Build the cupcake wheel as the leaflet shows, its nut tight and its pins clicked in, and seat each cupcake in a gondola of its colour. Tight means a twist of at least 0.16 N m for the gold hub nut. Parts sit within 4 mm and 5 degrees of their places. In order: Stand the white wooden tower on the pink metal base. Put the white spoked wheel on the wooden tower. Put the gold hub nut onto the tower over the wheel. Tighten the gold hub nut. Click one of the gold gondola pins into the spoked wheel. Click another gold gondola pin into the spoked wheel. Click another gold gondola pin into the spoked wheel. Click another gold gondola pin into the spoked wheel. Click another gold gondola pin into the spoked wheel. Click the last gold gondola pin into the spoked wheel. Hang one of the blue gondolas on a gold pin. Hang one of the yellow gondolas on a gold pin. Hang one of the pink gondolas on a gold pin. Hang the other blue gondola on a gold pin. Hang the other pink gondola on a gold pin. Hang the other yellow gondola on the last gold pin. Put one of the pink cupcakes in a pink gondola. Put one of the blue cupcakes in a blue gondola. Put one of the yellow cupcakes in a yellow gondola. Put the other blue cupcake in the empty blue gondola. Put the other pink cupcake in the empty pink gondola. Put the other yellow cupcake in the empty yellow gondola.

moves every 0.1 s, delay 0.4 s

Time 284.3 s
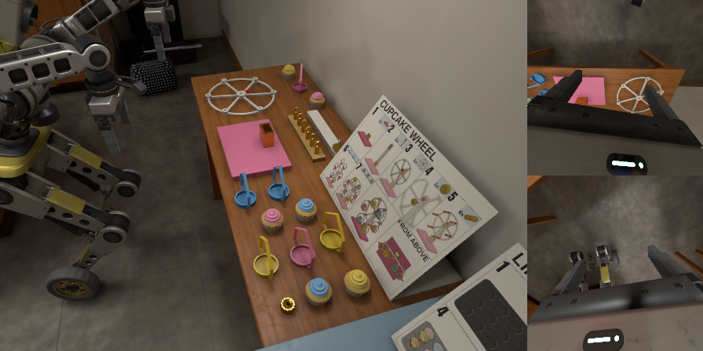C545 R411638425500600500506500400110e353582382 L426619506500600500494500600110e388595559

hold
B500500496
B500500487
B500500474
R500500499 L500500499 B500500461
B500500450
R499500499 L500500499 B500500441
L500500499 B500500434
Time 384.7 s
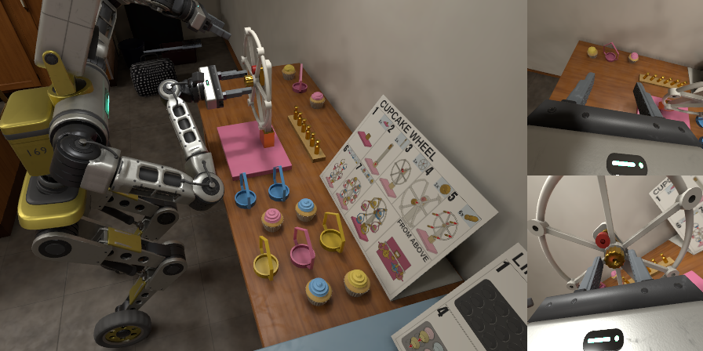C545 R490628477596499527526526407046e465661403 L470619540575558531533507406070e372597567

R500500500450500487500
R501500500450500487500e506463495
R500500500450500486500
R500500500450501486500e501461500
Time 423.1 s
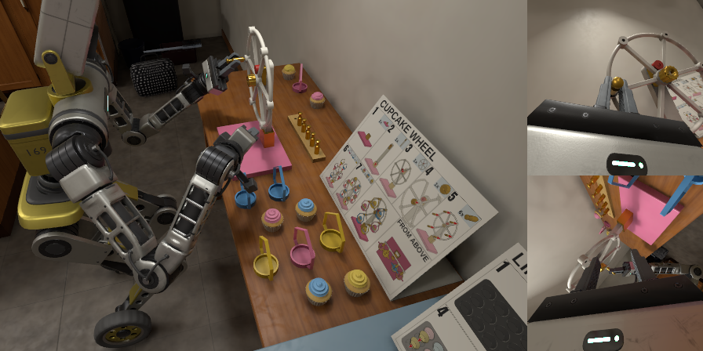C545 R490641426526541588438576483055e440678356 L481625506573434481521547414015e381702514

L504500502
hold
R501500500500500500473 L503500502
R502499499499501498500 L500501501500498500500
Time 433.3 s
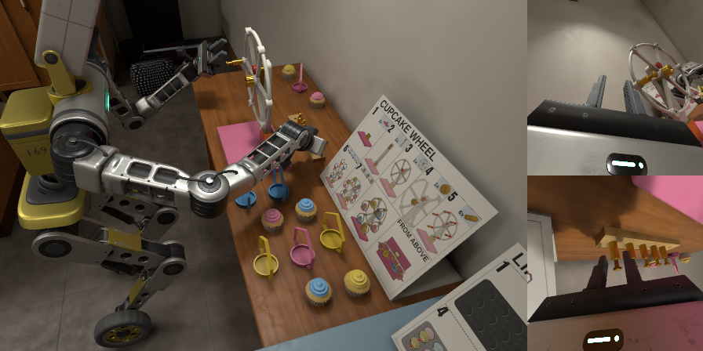C545 R543682469542568561418500557028e470643383 L469626528564436456502558418033e374697532

hold
R500499500500500500472
hold
hold
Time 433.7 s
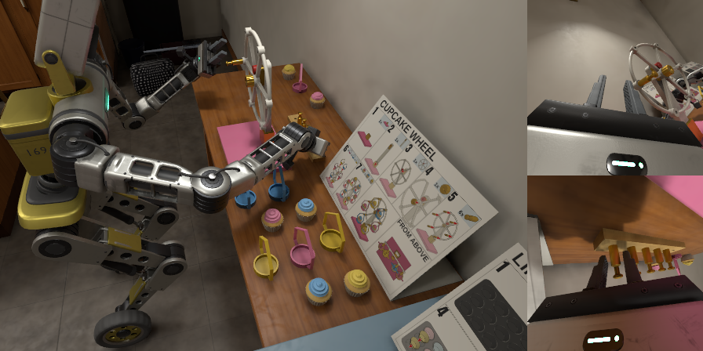C545 R544684470542568561418500557028e470644386 L469626528564436456501558418033e374697532

hold
hold
hold
R500494500
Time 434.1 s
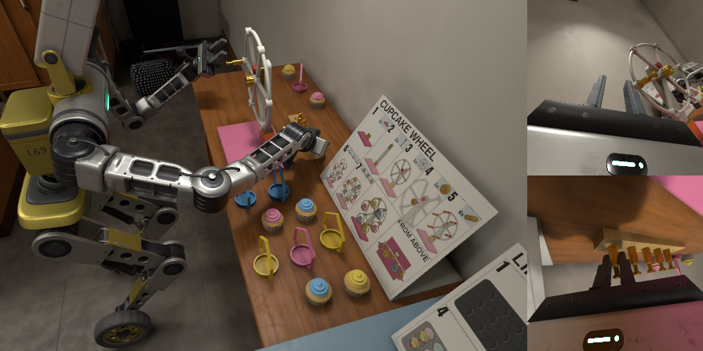C545 R544683470542568561418500557014e470644386 L469626528564436456501558418033e374697532

R500487500
R500483500
R500482499
R500481494501498498500
R499482488501497495500
R499480480500495491500
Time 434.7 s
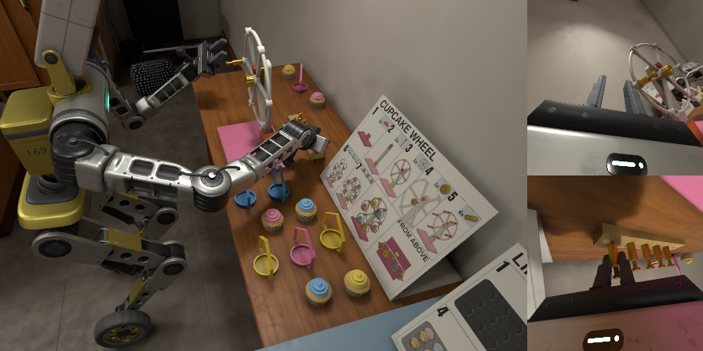C545 R544680470542568561418500557014e471642385 L469626528564436456501558418033e374697532

R498476473500493488500
R498474467501492486500
R498475465501491485500
R497475465501491484500
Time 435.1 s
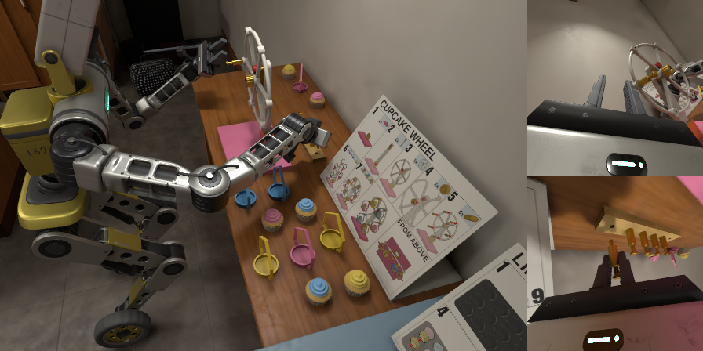C545 R544672466544565562416504554014e470640378 L469626528564436456501558418033e374697532

R495475465501491484500
R492475468500490484500
R489476471499490484500
R483475476499490484500
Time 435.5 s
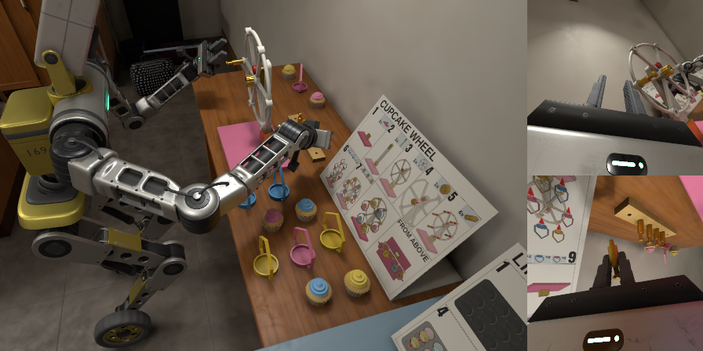C545 R543660451549554569413523544014e464640362 L469626528564436456501558418033e374697532

R477475480499490485500
R470476486498490485500
R463477493497490485500
R456479500497490486500e478492478
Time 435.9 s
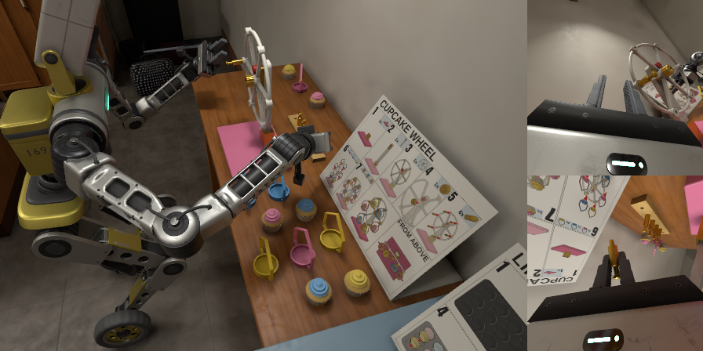C545 R538648436550540577417548529014e456640349 L469626528564436456501558418033e374697532

R453480506496490486500e479489480
R454484508495491485500
R458487508496492484500
R463490508496493484500 L500499500
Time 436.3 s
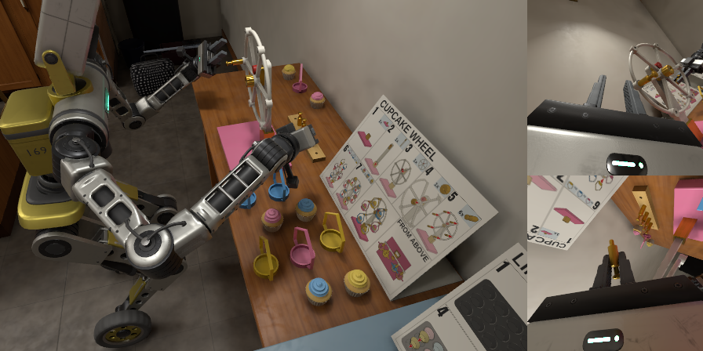C545 R524638432547533582426565517014e446638338 L469626528564436456501558418033e374697532

R467493508496495483500
R472495508496496482500
R475496507496496483500
R478498507496496483500
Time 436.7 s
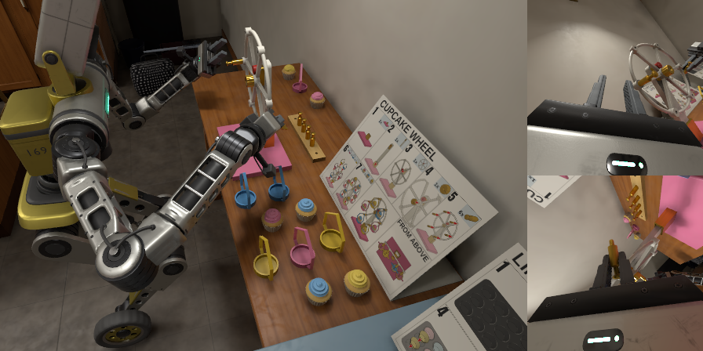C545 R505632435544527586442581504014e438634331 L469626528564436456501558418033e374697533

R480499507497497482500
R483499507497498483500
R486499507497498484500
R491499507497498486500
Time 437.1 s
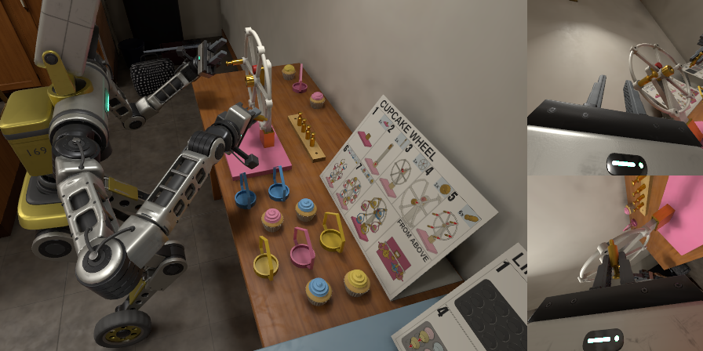C545 R491629439545520587469595494014e433633328 L469626528564436456502558418033e374697533

R496500507498498489500
R503500508498498491500
R509500507499499494500
R509500505500500497500
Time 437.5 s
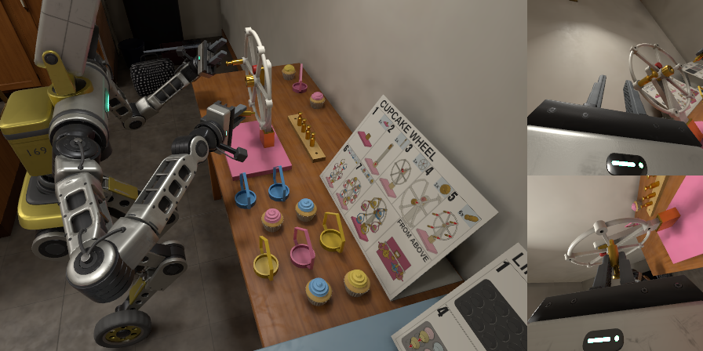C545 R485629442547512588494599489014e432633328 L469626528564436456502558418033e374697533

R507500502500500498500
R504500501
R503500500
hold
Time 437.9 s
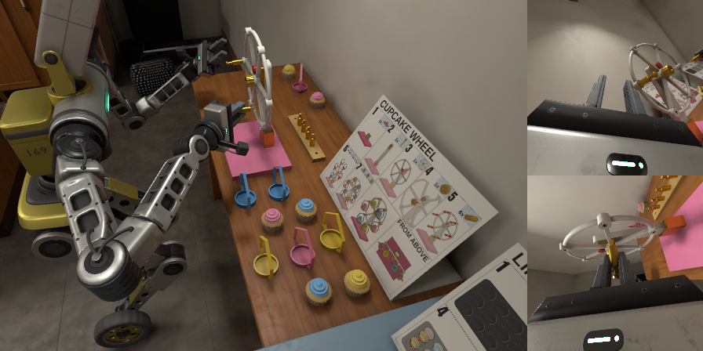C545 R487629445546509588504599488014e436635330 L469626528564436456501558418033e374697533

R500499500
hold
hold
hold
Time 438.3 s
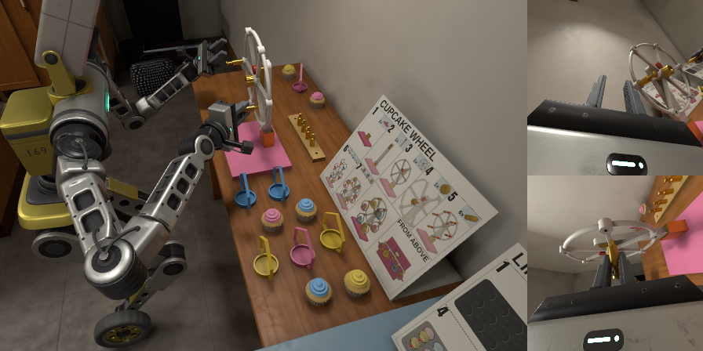C545 R489629445546509588505599488014e436635330 L469626528564436456501558418033e374697533

R504499502500499501500
R508497504
R509497504499499501500
R508498502
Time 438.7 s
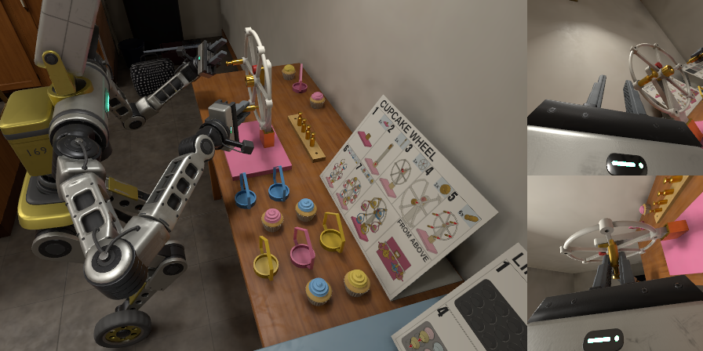C545 R489629445546509588505599488014e436635330 L469626528564436456501558418033e374697533

R508499502500499500500
R508500502
R507499501500499500500
R505499501500499501500
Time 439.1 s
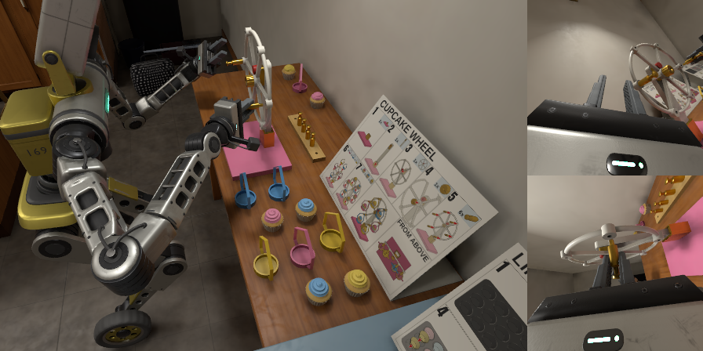C545 R493628447544510589504599487014e439635332 L469626528564436456502558418033e374697533

R504500501
hold
hold
R504501501
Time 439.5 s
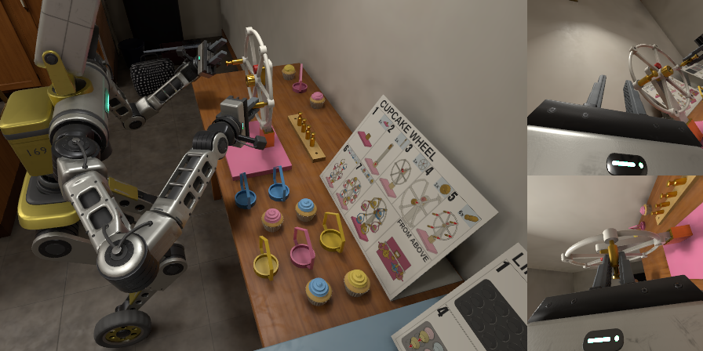C545 R495627447543510590503599487014e441635334 L469626528564436456502558418033e374697533

R506501502
R507501502e504497503
R507501502
hold
R505501501
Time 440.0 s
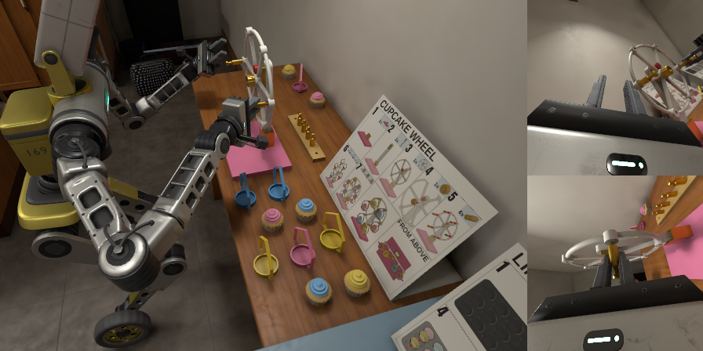C545 R496627448543510590503599487014e442636334 L469626528564436456502558418033e374697533

R505501501
hold
hold
R506501501
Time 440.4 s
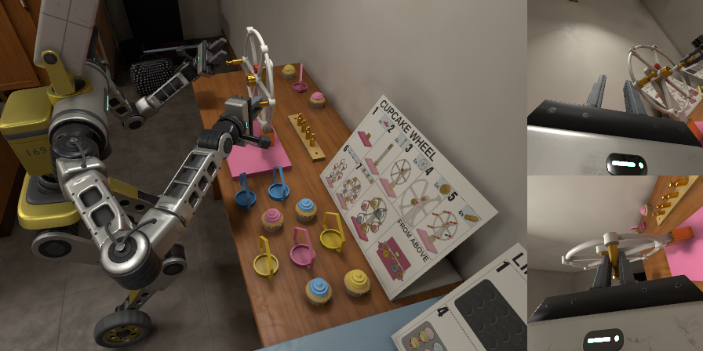C545 R497627448542510590503599487014e442635335 L469626528564436456502558418033e374697532

hold
R506501501499501501500
R505501501499501502500
R504501501500502501500
R504502501501503499500
R504502500501501497500
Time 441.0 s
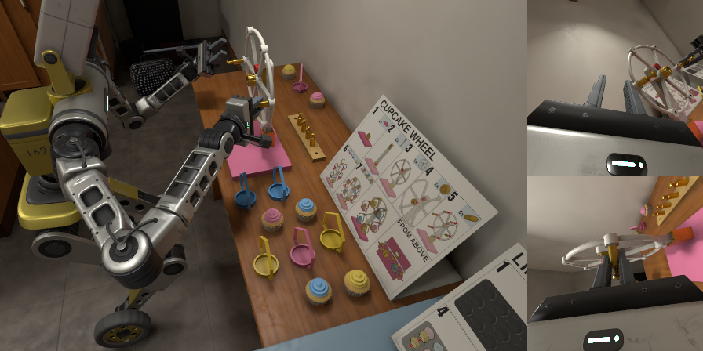C545 R498627448543511590502599487014e443635335 L469626528564436456502558418033e374697532

R503502500500498497500
R504501500499498500500
R503501500499498503500
R503501500499500503500
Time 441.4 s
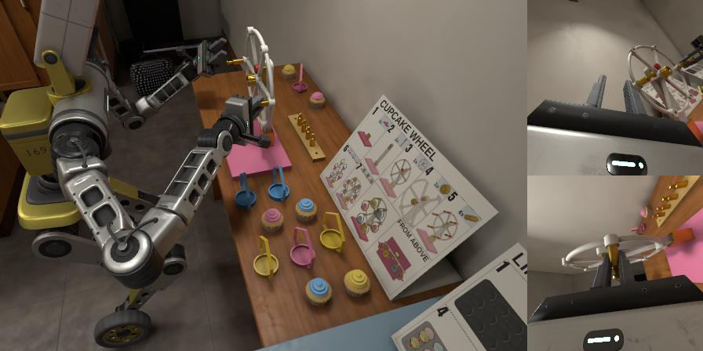C545 R498627448544509589504599488014e443635335 L469626528564436456502558418033e374697532

R503501501499502503500
R503501501500502501500
R503501501500501499500
Re500497499
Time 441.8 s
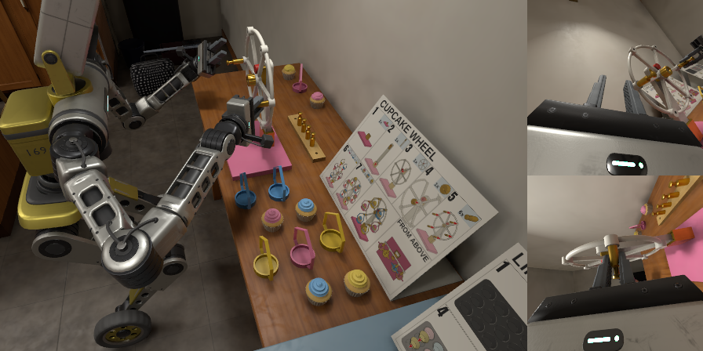C545 R498627448541511590503599487014e443634335 L469626528564436456502558418033e374697532

R503501500500500499500 Le499499503
hold
hold
R500501500500502500500 L502502499501501502500
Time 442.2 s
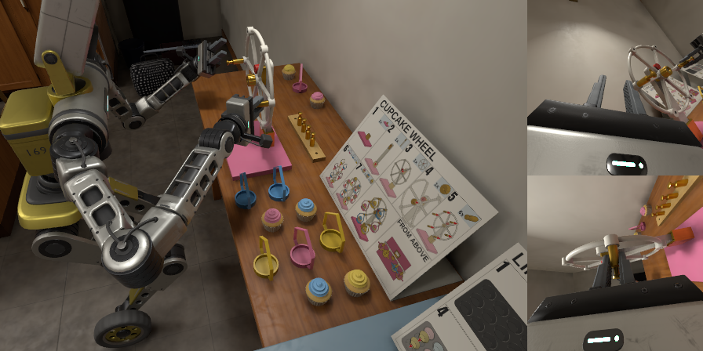C545 R498627448543511590503599487014e443634335 L469626528564436456502558418033e374696532

R496501499500503499500 L503504499501502505500
R495501499500502499500 L504506498501503509500
R495501499500501499518 L504508496502504512500
L504510496503505515500
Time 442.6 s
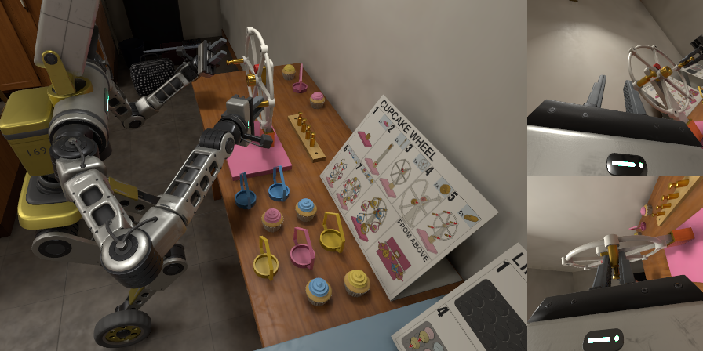C545 R498627448543510590504599487014e443634335 L469626528564437456500558419033e374696534

R499500499 L505512496503506516500
R496500497 L505514494503507516500
R492500493 L504515493503507517500
R487499488 L503517493504506517500
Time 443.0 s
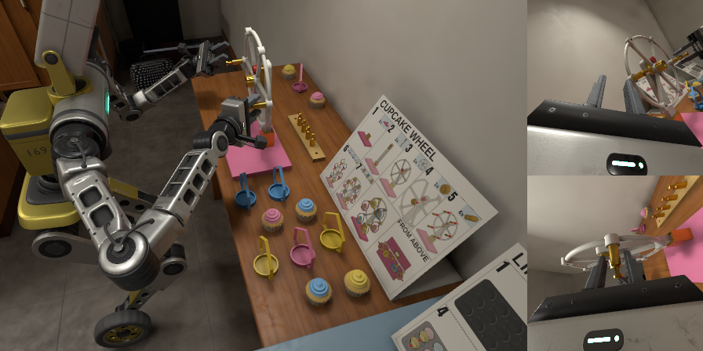C545 R496628448545509589505599487032e441635334 L471629526571451450485559421033e369690544

R484498485 L502518492504506516500
R484499484 L501521490504506516500
R488500486500501501496 L500524489505506516500
R498503492501502504500 L498528488505506516500
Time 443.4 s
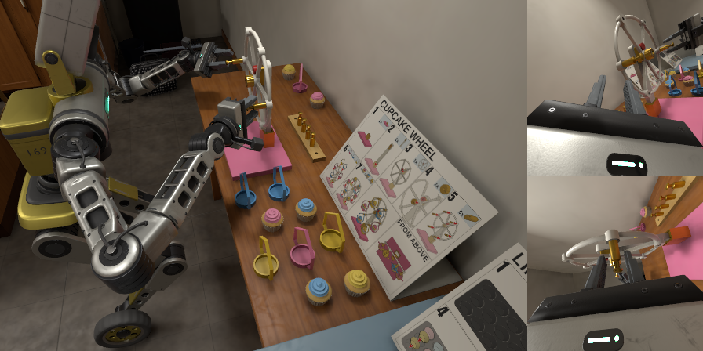C545 R493628444545509589505599487032e437633331 L473636523576472441462556426033e364679557

R510506498501502508500 L497532486505507516468
R524510503501503512500 L496536483506507516500
R533512506501505514500 L495536482507507515500
R537514508501506516500e528503517 L493533482507507515500
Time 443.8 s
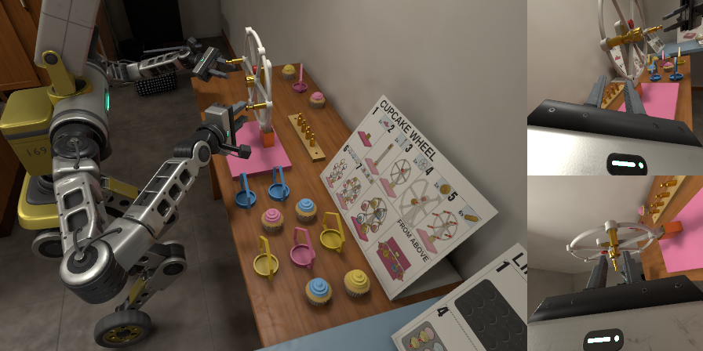C545 R489628438547511588500599488028e429631326 L472649518573498431440548435033e363668565

R538514508501506518500e527502518 L493527482506506516500
R537514508501506518500 L494520482506506516500
R535515507501505518500 L495514483505505516500
R533515507502505518500 L495507484505505517500
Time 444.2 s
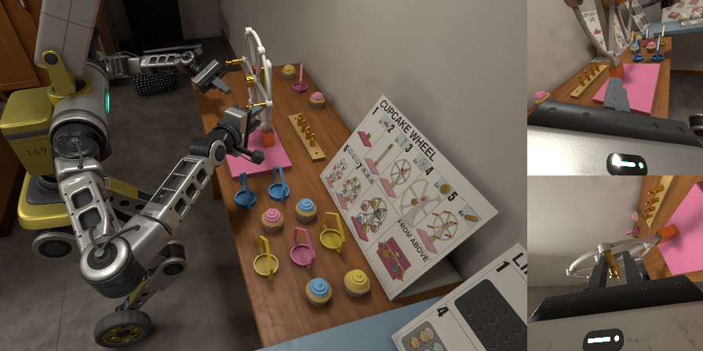C545 R503634441549520584477597490028e439633332 L470664510563521425424537447000e365662568

R531514507502505517500 L494503484504504517500
R529515507501505517500 L495503485504503516500
R526515507501505518500 L497506485504503514500
R522516508501506518500 L499511485503503512500
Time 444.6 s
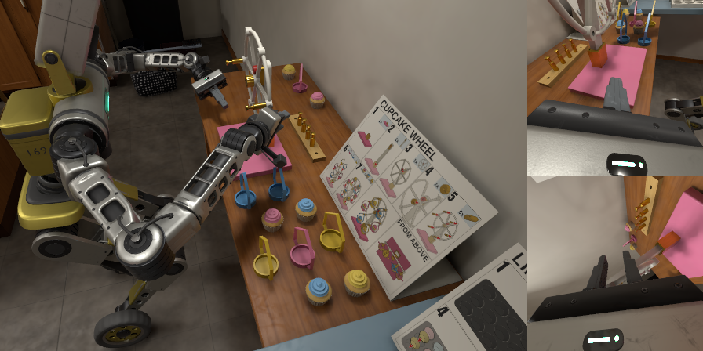C545 R517639445548531582453588494028e450635341 L468669503550539423414522455000e373658569

R519516509501506518500 L500517484502502510500
R516516510501505518500 L501520487501501506500
R513516510501505517500 L502519490500501503500
R509516511500506517500 L502514493
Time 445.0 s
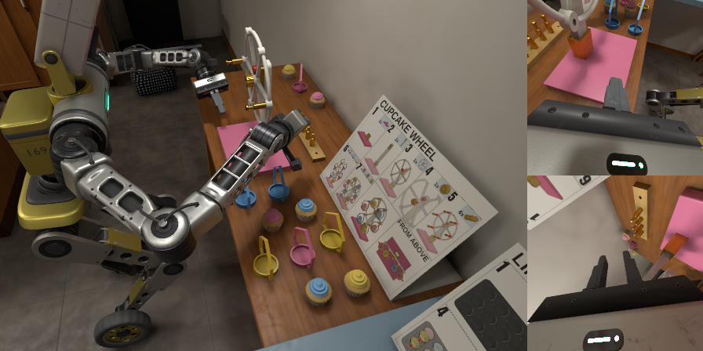C545 R528646448544543579431572500028e458636351 L467672496537553424409505460000e382657568

R506517512500506518500 L501509497
R504518512500505518500 L500504499
R503518512501505517500
R502518513500505517500
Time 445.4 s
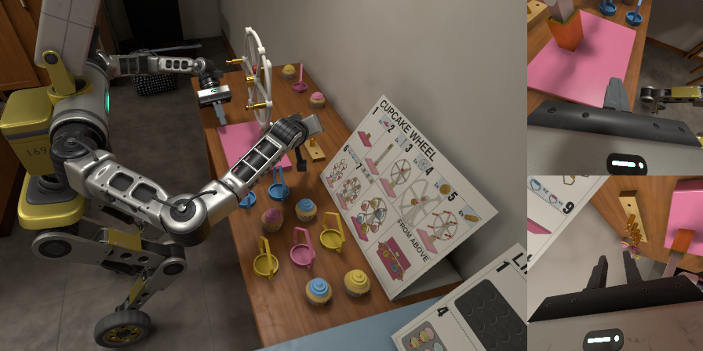C545 R534654453537553576414550507028e464636360 L467680491532556424408500461000e386661565

R502518514500505517500
R502517515500505515500 L500500500
R502518514500505513500
R502517514500503511500
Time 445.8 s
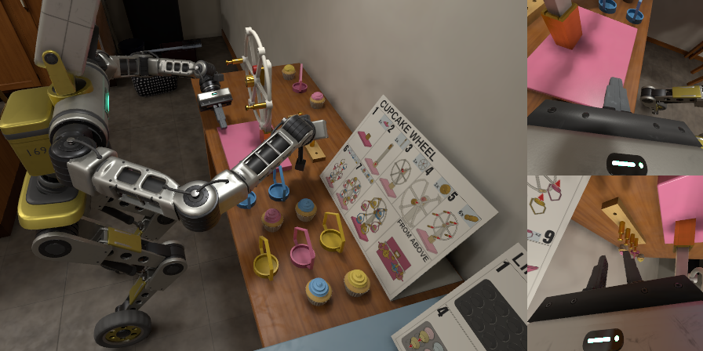C545 R536663459526563574404521515028e468637370 L467681491532556424408500461000e386661565

R502515513500502508500
R502510510500502504500
R501506506500501501500
R501503503
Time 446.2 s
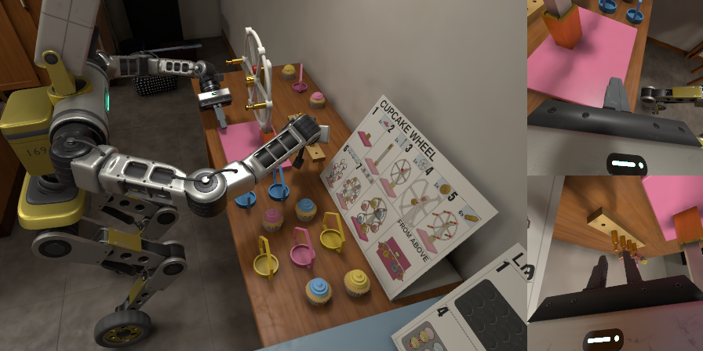C545 R537669465518567572402504521028e470638380 L467681491532556424408500461000e386661565

R501501501500500500500
hold
hold
R500500500
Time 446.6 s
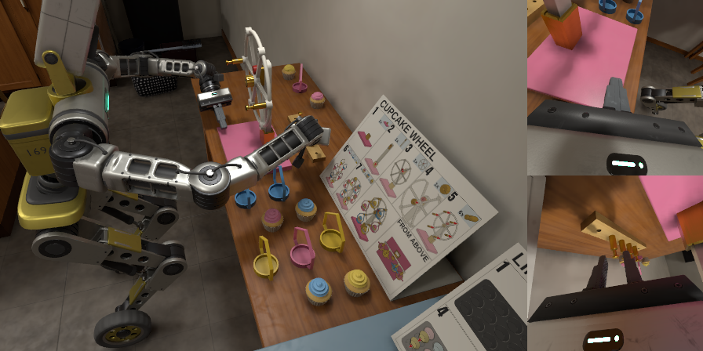C545 R537673468517567572402500522028e471639384 L467681491532556424408500461000e386661565

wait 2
R502505506
R504510512
R505515518
R506518520
R505517519500500501500
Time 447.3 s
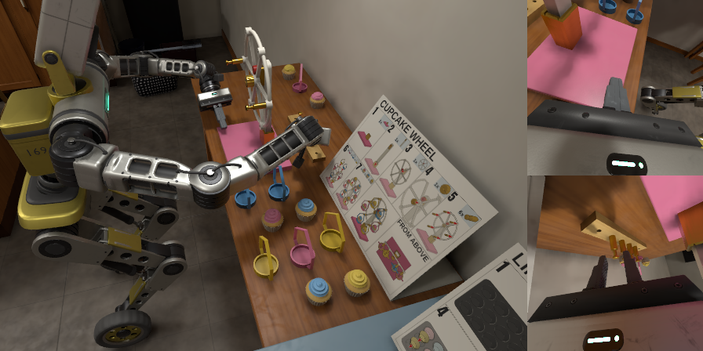C545 R537673468517567572403500522028e471640386 L467681491532556424408500461000e386661565

R504513515
R502509510
R501506506
hold
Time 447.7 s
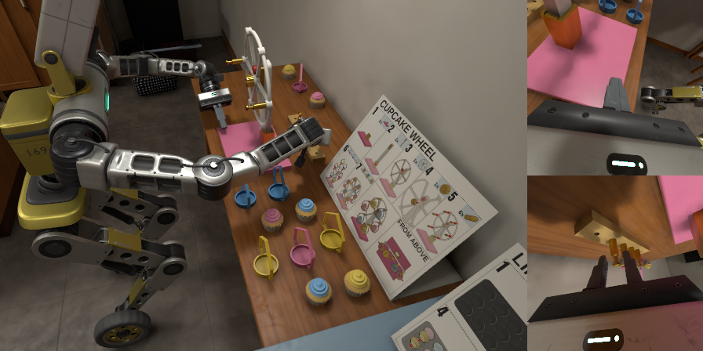C545 R540681477516567572402499522028e471642397 L467681491532556424408500461000e386661565

R501500501
R501500500500500499472
hold
hold
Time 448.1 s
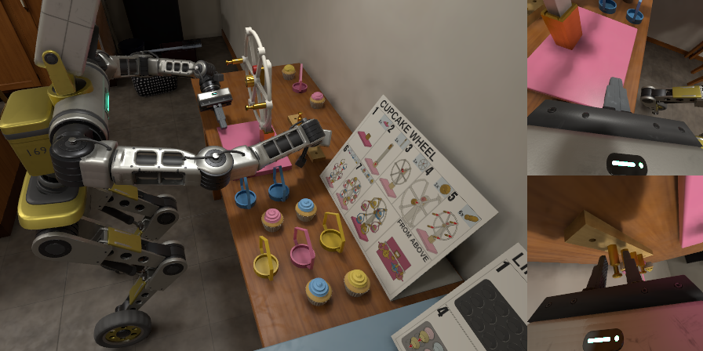C545 R540684480516567572402499522028e471643402 L467681491532556424408500461000e386661565

hold
hold
hold
R500494499
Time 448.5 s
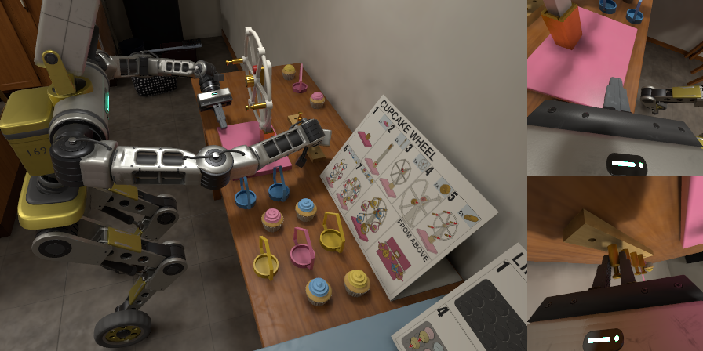C545 R541684480516567572402500522014e471643402 L467681491532556424408500461000e386661565

R500488499
R500483500
R500481500
R499481496500499498500
R498481491500498495500
R497478483499497491500
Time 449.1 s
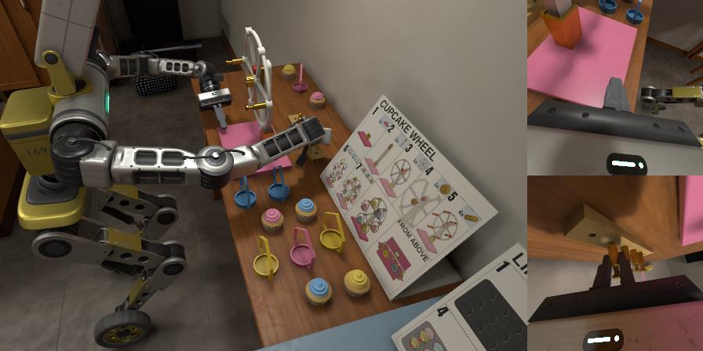C545 R541679480516567572402500522014e471641401 L467681491532556424408500461000e386661565

R495474477498496488500
R494473473498495485500
R493472472498494484500
R493471471498493483500
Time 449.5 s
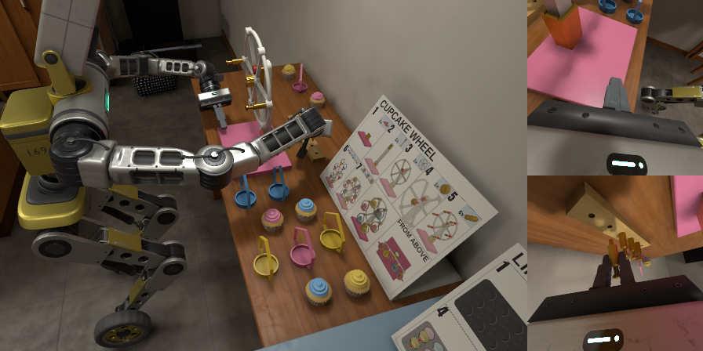C545 R540671477519566572402506520014e472638392 L467681491532556424408500461000e386661565

R493472471498493483500e490489463
R492473472498494484500
R491471474497494484500
R489471477497494483500
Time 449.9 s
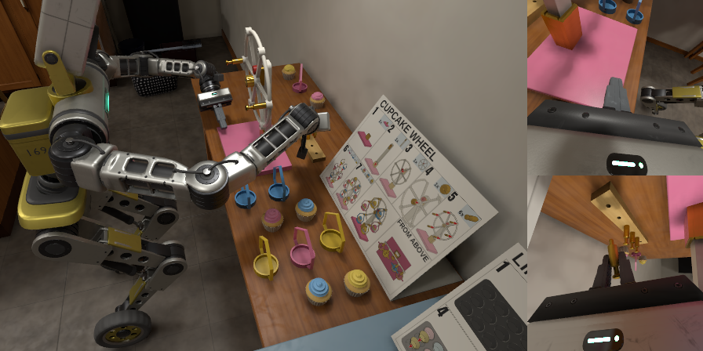C545 R537657464530562572406533511014e469634374 L467681491532556424408500461000e386661565

R487471479497494483500
R485471482496494484500
R484470485495494484500
R481471488495493484500
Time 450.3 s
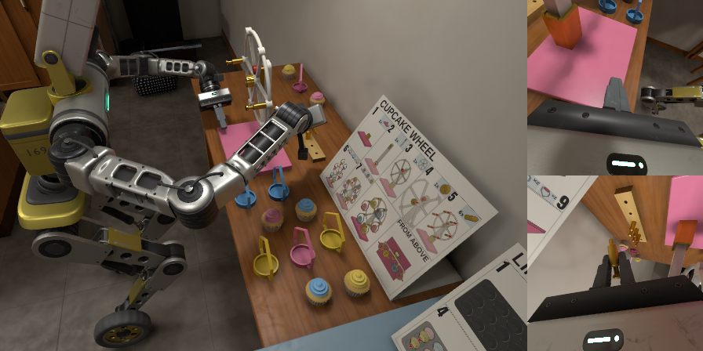C545 R534646453538557573415553502014e464630360 L467681491532556424408500461000e386661565

R479471490495493484500
R477470493495494484500
R475470496494494485500
R473471499494494485500
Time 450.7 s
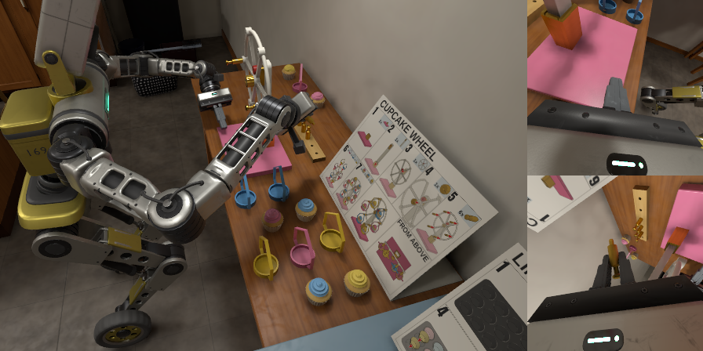C545 R525632445545551573435575489014e458627350 L467681491532556424408500461000e386661565

R471473502494493484500
R469474505495493484500
R466476508495493485500
R462478512495492485500
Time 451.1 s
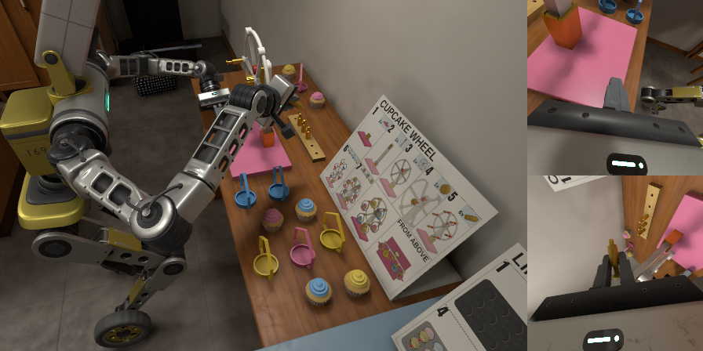C545 R516620443550546574453586478014e454624345 L467681491532556424408500461000e386661565

R459481516496491485500e497490499
R460486520497491487500
R463489522497491488500
R471492522497492490500
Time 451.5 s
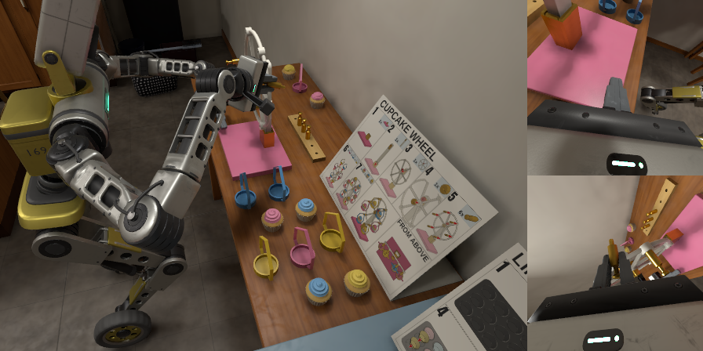C545 R499607446552539576482592466014e451620343 L467681491532556424408500461000e386661565

R481493520498494492500
R495495516499496494500
R505497513500497496500
R508499508500498498500
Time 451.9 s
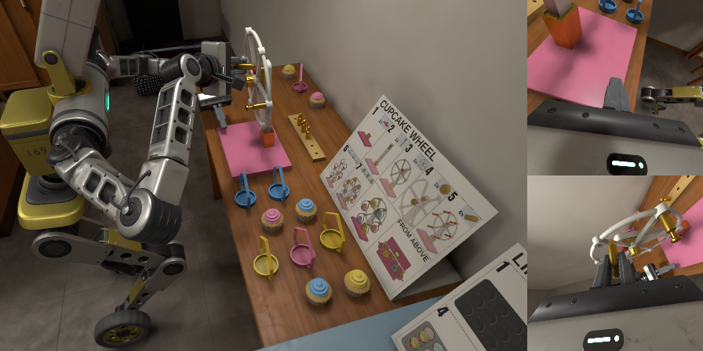C545 R484603454549533580502592461014e453616346 L467681491532556424408500461000e386661565

R506500504
R504500501
hold
R501500500
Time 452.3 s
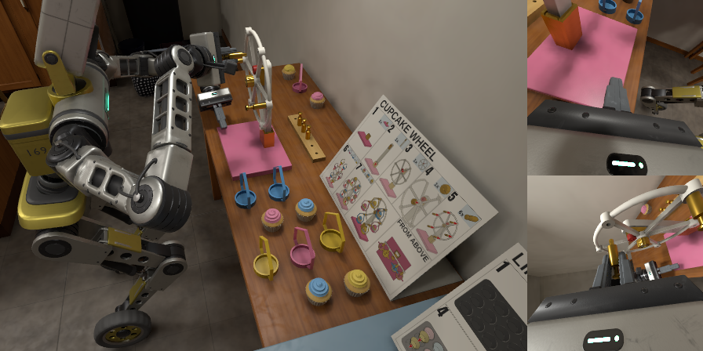C545 R483601461547531583512591460014e456615350 L467681491532556424408500461000e386661565

hold
hold
hold
R506501501 L500505500
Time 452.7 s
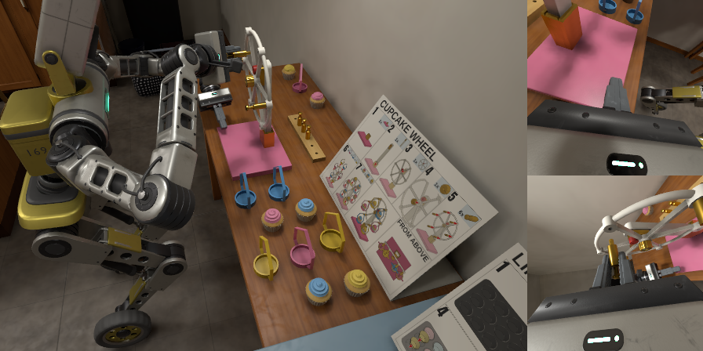C545 R484601461547530583512591460014e457616351 L467681491532556424408500461000e386661565

R511501502499500501500 L500510500
R512501502499500502500 L500510500
R510500502 L500507500
R509500503 L500505500
R508500503500499501500 L500504500
